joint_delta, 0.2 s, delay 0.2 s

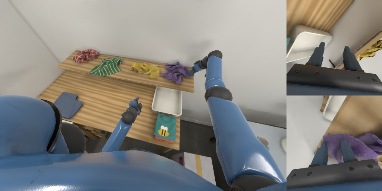R joints 6 66 32 17 -81 -46, 811 -227 1152, 31 26 -92, -64 77 0, 36. L joints -18 -20 132 -17 -60 -41, 470 146 1070, 82 0 -57, 50 49 71, 50. Torso joints 801. Base. Camera 100 17 1716, 56 14 -82, 24 -97 0

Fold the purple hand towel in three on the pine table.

R500500493500506498500 L500501499500500500500 B500500500
